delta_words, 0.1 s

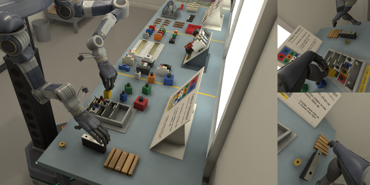R -170 863 733, -4 100 -8, 91 0 -41, 96, tips 15 -36 106, 21 130 107, 4 130 108, -12 131 105, -31 124 85. L -129 811 1024, 1 100 -1, -65 2 76, 5, tips 15 -36 124, 25 -57 126, 7 -56 125, -10 -42 56, -22 -42 51. Base. Camera 960, 3 63 77, 100 -5 0

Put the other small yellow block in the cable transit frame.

R right 0t500501501i500500500m500500500r500500500l500501499 L left 2 down 18 away 2 tipnear 2 cw 1 tipright 1 close 5t502489496i498507498m500503498r500500500l500500500 B500500500
